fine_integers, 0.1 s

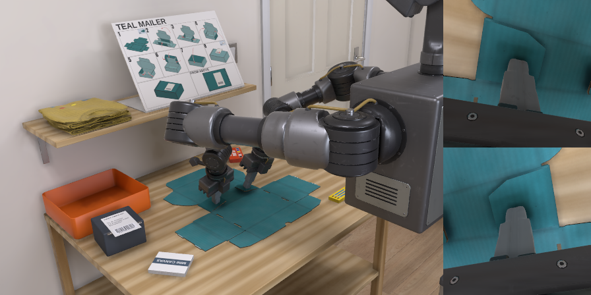R 658 -12 27, 33 21 -92, 4 -98 -21, 0. L 651 133 26, 35 -18 -92, 4 -98 21, 0. Camera -368 898 714, 73 -57 -37, -63 -77 -6
65754,-1193,2650,-28858,-55,-5028,0,65128,13316,2582,28936,1104,5139,0

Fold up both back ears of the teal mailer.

65096,-2516,6246,-28837,90,-4993,0,64490,14638,6174,28946,1318,5086,22
